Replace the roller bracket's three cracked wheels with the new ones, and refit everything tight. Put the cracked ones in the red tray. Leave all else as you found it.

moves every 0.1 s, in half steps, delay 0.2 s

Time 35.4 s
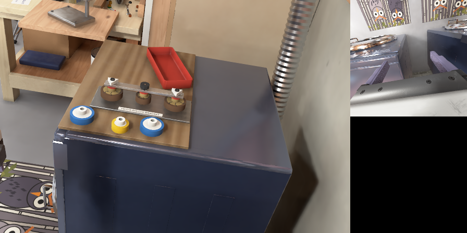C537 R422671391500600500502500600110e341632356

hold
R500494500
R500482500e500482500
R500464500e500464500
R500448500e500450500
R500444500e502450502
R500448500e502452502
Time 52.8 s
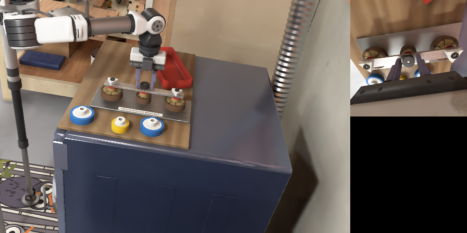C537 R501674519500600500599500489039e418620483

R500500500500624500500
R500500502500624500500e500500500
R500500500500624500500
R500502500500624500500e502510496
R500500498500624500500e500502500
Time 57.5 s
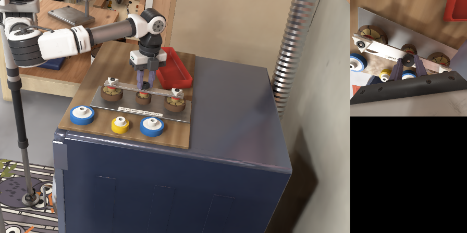C537 R502674519500600500581500559030e421631481

R500496502502378500500
R498496502502400500500
R498496502500428500500
R498496502500462500500
hold
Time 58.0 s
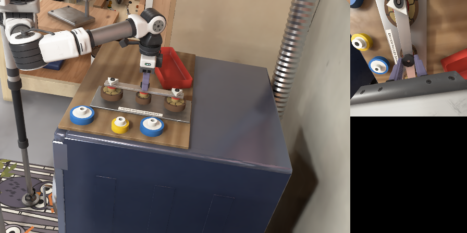C537 R502674519500600500493500600030e421633480

R498496500502498500500
hold
hold
R500500500500500500500
hold
hold
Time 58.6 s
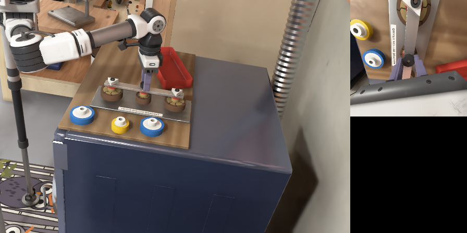C537 R502674519500600500475500597030e421634480

hold
R498500500500500500510
R498500500500500500508
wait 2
R500500500
hold
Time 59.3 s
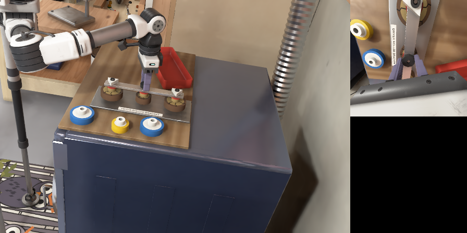C537 R502674519500600500475500597037e421634480

R500500500500514500500
R500500500500544500500
R500500500500576500500
R500500500502602500500
R500500500502618500500
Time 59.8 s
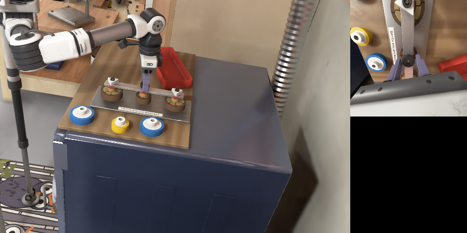C537 R502674519500600500494500600038e421634480

R500500500500624500500
R500500500500624500500
R500500500500624500500
R500500500500624500500e490464508
R500498500500624500500
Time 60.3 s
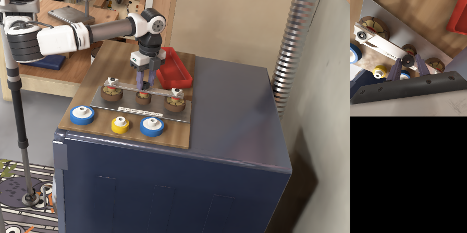C537 R502674519500600500582500558038e420628481

R500498500500624500500
R500500500500624500500e498492502
R500500500500624500500
R500502500500624500500e500510496
R500500500500624500500e498504498
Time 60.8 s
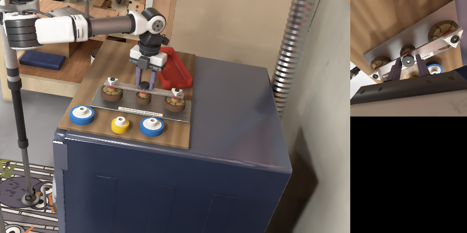C537 R501674519500600500590500455038e418621483

R500500502500624500500
R500498500500624500500e498498500
R500498500500624500500
R500502500500624500500e500512496
R500500500498624500500e500500500
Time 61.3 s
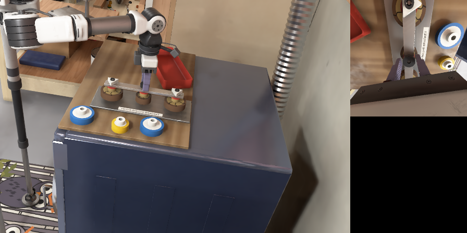C537 R501674519500600500504500400038e418620483

R500500500500624500500e500500500
R500498500500624500500e500498500
R500500500500626500500
R500502500500624500500e502506498
R500500500500624500500e500502500
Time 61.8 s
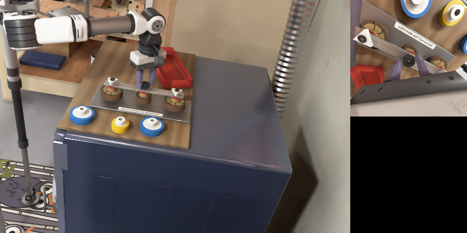C537 R501674519500600500414500449038e418621483

R500500500500624500500e500506498
R500498500500616500500e500500500
R500500500500592500500
R500502500500562500463
R500500500500530500500
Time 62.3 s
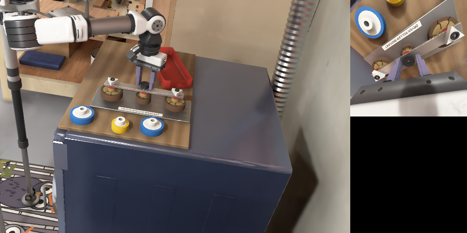C537 R501674519500600500412500548038e418621483

hold
hold
hold
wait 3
R500500500500472500500
R500500500500442500500
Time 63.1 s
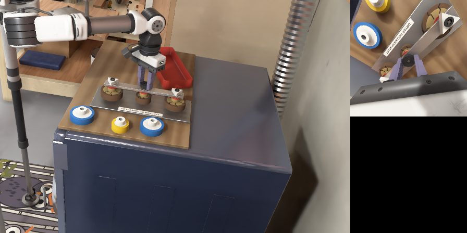C537 R502674519500600500423500564030e418619483

R500500500500408500500e506532490
R500500500500388500500
R500500500500378500500
R500500500500376500500
R500500500500374500500
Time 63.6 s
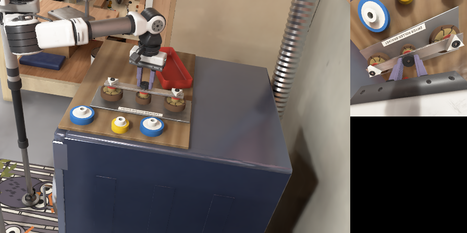C537 R501674519500600500401500513030e419624482

R502500498500374500500
R502500500500374500500
R502500500500374500500e502504500
R502500500500374500500
R502500500500374500500
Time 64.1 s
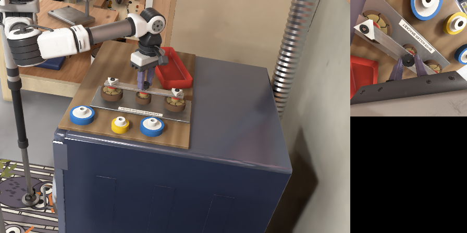C537 R501674519500600500441500419030e420631480

R502500500500374500500e498496500
R502500500500374500500
R502500502500374500500
R502500502500374500500e500494502
R502500502500374500500
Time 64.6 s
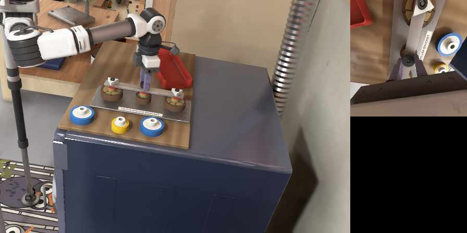C537 R501674519500600500545500410030e420631480

R502500502500374498500e500500500
R502500502500374500500e498496500
R502500502500374500500e498490502
R502500502500374500500
R500500502500374500500e500500500
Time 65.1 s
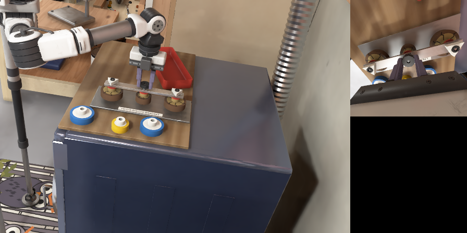C537 R501674519500600500600500498030e421632481

R500500502500374500500e498494500
R500498502500374500500
R500496502500374500500
R500496502500378500500
R498496502500400500500
